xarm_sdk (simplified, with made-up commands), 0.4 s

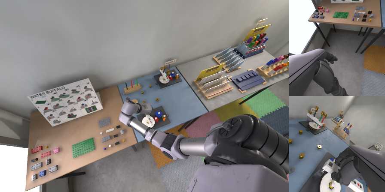R 400 -336 148, -4 -4 -100, -50 -86 5, 17, tips 15 31 124, 22 63 125, 5 63 124, -12 43 56, -28 40 51. L 77 288 171, -41 -34 -84, -86 -17 49, 96, tips 15 12 123, 26 -105 124, 5 -106 125, -16 -106 122, -40 -102 103. Base. Head -53 60. Camera 200 -53 975, 30 -40 -87, -80 -60 0
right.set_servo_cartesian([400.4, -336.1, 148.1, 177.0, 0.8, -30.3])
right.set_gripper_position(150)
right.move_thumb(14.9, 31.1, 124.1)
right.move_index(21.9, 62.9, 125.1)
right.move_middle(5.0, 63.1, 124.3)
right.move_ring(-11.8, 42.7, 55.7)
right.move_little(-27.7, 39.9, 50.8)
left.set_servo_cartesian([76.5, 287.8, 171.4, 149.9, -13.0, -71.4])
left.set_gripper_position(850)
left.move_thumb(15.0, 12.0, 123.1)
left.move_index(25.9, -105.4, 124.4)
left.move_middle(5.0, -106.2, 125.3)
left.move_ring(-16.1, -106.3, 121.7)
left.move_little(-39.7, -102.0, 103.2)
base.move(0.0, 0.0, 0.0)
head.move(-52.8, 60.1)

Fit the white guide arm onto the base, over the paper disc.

right.set_servo_cartesian([400.4, -336.9, 122.7, 177.0, 1.6, -30.0])
right.set_gripper_position(21)
right.move_thumb(16.9, 50.1, 118.0)
right.move_index(20.9, 53.4, 122.1)
right.move_middle(5.0, 55.8, 121.1)
right.move_ring(-11.6, 42.3, 56.2)
right.move_little(-27.4, 39.8, 51.0)
left.set_servo_cartesian([76.5, 287.6, 171.4, 149.9, -13.0, -71.4])
base.move(0.0, -0.2, 0.0)
